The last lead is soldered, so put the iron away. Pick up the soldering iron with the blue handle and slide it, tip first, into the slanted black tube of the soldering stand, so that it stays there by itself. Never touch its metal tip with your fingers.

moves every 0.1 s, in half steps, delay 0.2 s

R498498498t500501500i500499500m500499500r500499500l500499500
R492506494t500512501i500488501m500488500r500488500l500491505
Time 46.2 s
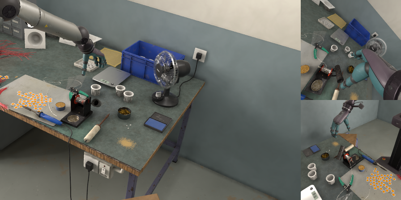C533 R455675569500600500544500590096t515488623i521606624m504606625r487607622l472604602e397582482

R480516490t500511501i500487501l500492504
R464532482t500514501i500487501m500488500r500489500
R448546473500498500500t500513500i500488500m500488500r500488500l501490503
R434560465502498502500t500513500i500489500m500488500r500488500l500487502
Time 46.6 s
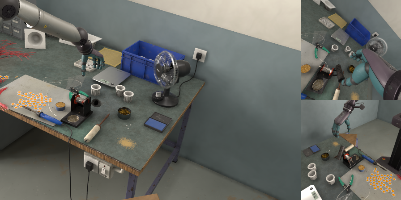C533 R453677569500600500544500590081t515499624i521593625m504596625r487596622l472596607e397582482

R424570461502498502500t500511500i500490500m500488500r500488500l500494501
R416576459502496502500t500505500i500499500m500499500r500494500l500496499
R414580457500496502500t501516498i500493499m500497499r500496500l500498499
R414582457500496504500t500503500i500497500m500498500
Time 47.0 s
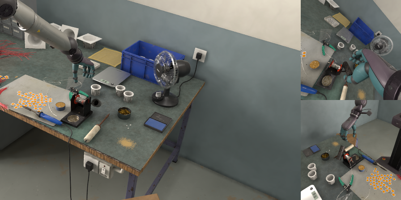C533 R442688563499600501543500590053t515513624i521581626m504581625r488582622l473584610e396580479

R416584459t501512498i500490499m500493499
R420586459502496502500t499493500i500502500m500498500
R422588461502496502500t500494500i500503500
R426592463t499492501
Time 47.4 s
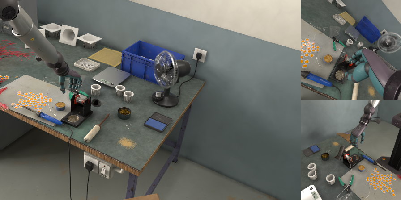C533 R428702557498600501541500591038t516523623i521574625m504578625r488579622l473581609e398581478

R432598465502498502500
R444598471500498502500
R458590478500498502500
R474574486
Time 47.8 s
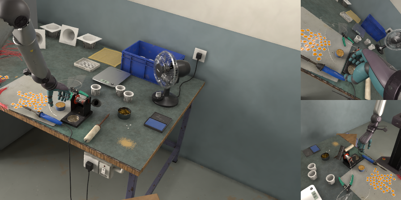C533 R416718551497600502540500592048t515515624i521579625m504579625r488579622l473581609e405587482

R484556492
R494536496
hold
hold
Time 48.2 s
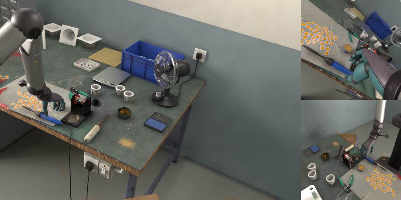C533 R411730549496600502539500592049t515515624i521579625m504579625r488579622l473581609e413597487

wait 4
R498498498
hold
hold
R500498498
hold
hold
R500500498t500502500i500499500m500499500r500499500l500498500
R500512498t500506500i500495500m500496500r500495500l500494500
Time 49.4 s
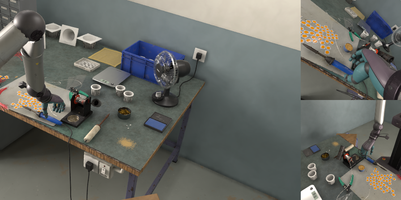C533 R411732548496600502539500592049t515515624i521579625m504579625r488579622l473581609e415599488

R500528500
R500542500t500505500i500495500m500496500r500495500l500494500
R500546500502500500500t500504500i500495500m500496500r500495500l500495500
R500542500t500504500i500495500m500496500r500495500l500495500e530546510
R500534498t500504500i500495500m500496500r500495500l500495500e524538506
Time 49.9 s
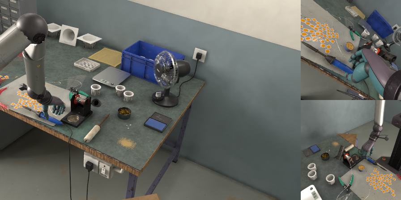C533 R411735549496600501539500592039t515520624i521574625m504575625r488575622l473575609e417602490

R498520498t500504500i500495500m500496500r500495500l500495500e514524504
Rt500504500i500495500m500496500r500495500l500495500e506510502
Rt500504500i500495500m500496500r500495500l500495500
Rt500504500i500495500m500496500r500495500l500495500
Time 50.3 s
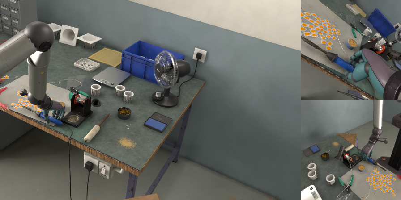C533 R411742549496600502539500592029t515525624i521568625m504570625r488568622l473568609e421609491

Rt500505500i500495500m500496500r500494500l500495500
Rt500499500i500500499m500496501r500494500l500495500
Ri500501499m500496500r500500499l500495500
Rt500500499m500495500r500501499l500495500
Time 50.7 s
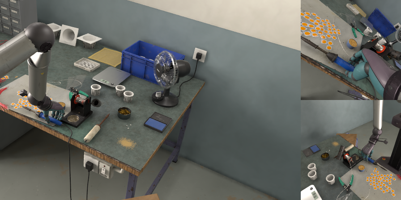C533 R411742549496600502539499592021t515527625i521563626m504565625r488563622l472562609e421609491

Rm500494500l500495500
Rt501513497i500496499m500498499r500499500l500503500
Rt502524493i500491497m500496497
Rt503532489i499487496m500494496r500497499
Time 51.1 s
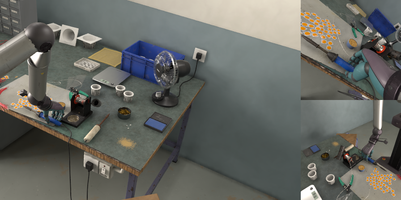C533 R411742549496600502539499592022t515525625i521564625m504561626r487562621l472556609e421609492

Rt502528490i499487496m500491496r500496499
Ri499486495m501490495
Ri500485495r501496499
R500496498t501526490m501490496
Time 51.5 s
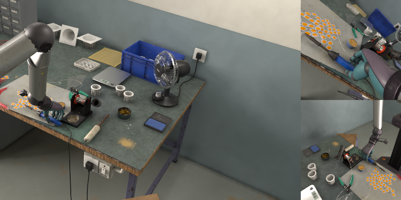C533 R411742549496600502539499592018t516530624i521564625m503563626r487561621l472560609e421609491

R502482498
R504464498
R512440494500502498500
R524420486498504496500
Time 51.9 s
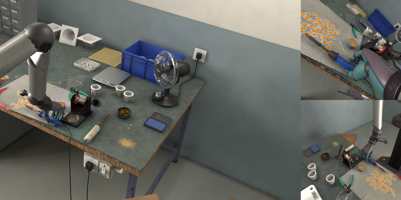C533 R411741549496600502539499592018t516530624i521563625m504562625r488561621l472560609e421608491

R536404474496510492500
R548394464494516486500
R556394455494522482500
R560396451492524478500
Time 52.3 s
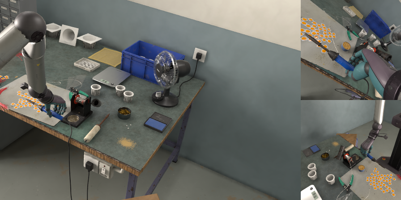C533 R415730547498600502541499591018t516530624i521563625m504562625r488561621l472560609e414597486

R563400445490528476500
R561404443490530474500
R559412445490534472500e376448503
R555418445490534470500
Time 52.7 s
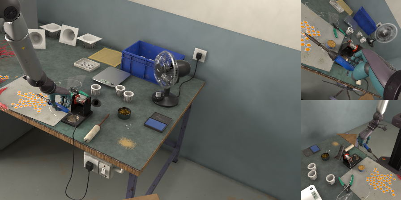C533 R426712539510599497553498585018t516530624i521563625m504562625r488561621l472560609e395581482

R551426448488534470500
R548432452488534470500
R544438456488534470500
R542444458488534470500t499526490
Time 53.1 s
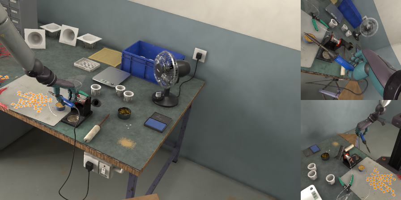C533 R436698529524596488568492573018t516530624i521563625m504562625r488561621l472560609e376573482

R540450460488534470500
R540458464486536470500
R542464468486536470500
R546472474488534470500
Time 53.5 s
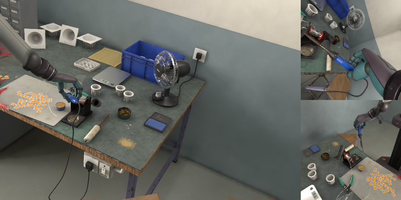C533 R443688522537590477579483559018t516530624i521563625m504562625r488561621l472560609e366572484

R554480479488534470500
R562490485488532470500
R564508491490530474500
R560522499492524478500
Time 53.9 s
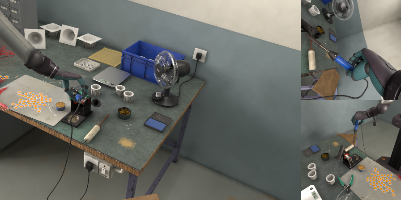C533 R452683517545581462586473544018t516530624i521563625m504562625r488561621l472560609e365575491

R546532502496516486500
R528530506498508492500
R512520504
R504510502
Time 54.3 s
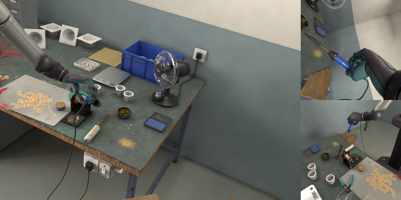C533 R462685516549572451587463532018t516530624i521563625m504562625r488561621l472560609e369583504

hold
hold
hold
hold
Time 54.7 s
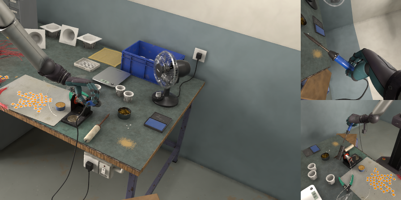C533 R464688517549571450587462531018t516530624i521563625m504562625r488561621l472560609e371586508

hold
hold
hold
hold
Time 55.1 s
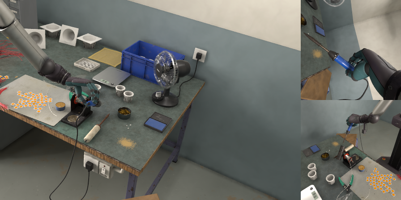C533 R464688517549571450587462531018t516530624i521563625m504562625r488561621l472560609e371586508

hold
hold
hold
Rt498525491i499485495r500496499
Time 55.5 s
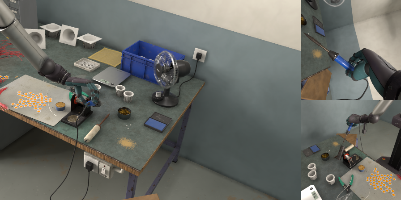C533 R464688517549571450587462531018t516530624i521563625m504562625r488561621l472560609e371586508

hold
hold
hold
R494502504
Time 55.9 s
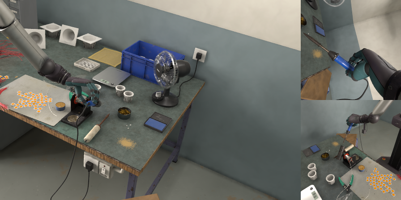C533 R464688517549571450587462531018t516530624i521563625m504562625r488560622l472560609e371586508

R490506510498498502500
R492512520498496502500
R498516526498496502500
R502522536
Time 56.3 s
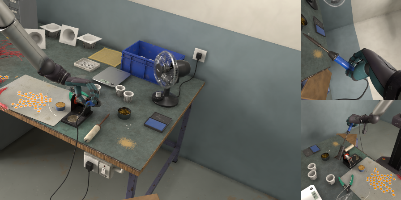C533 R463688518549572450587462532018t516529624i521563625m504562625r487560622l472560609e371587508

R502530546
R501536554
R501540560
R501542562
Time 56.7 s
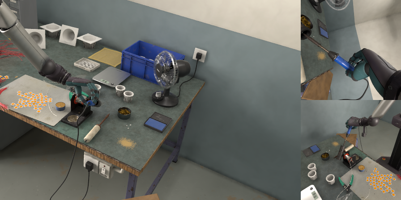C533 R463692524549572450587463533018t515529624i521563625m504562625r487560622l472560609e371590512

R499544564
R499540558
R500536550
R502528540
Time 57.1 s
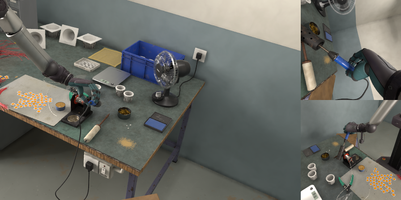C533 R463699534549571450587463533018t515529624i521563625m504562625r487560622l472560609e373597519

R502522532
R500514524
R500510516
R500504508
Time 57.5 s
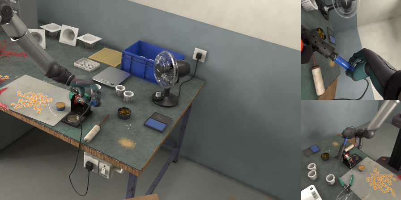C533 R463705542549571450587463533018t515529624i521563625m504562625r487560622l472560609e375604523

hold
hold
hold
hold
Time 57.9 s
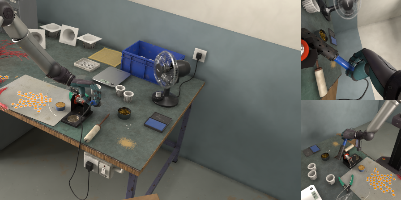C533 R463706545549571450587463533018t515529624i521563625m504562625r487560622l472560609e375605524

hold
R502500498t499522492i499488496m500492496
R502502496t499510498i500495499m500497499r500498499
R502504496t500499500i500501500m500501500r500501500l500501500
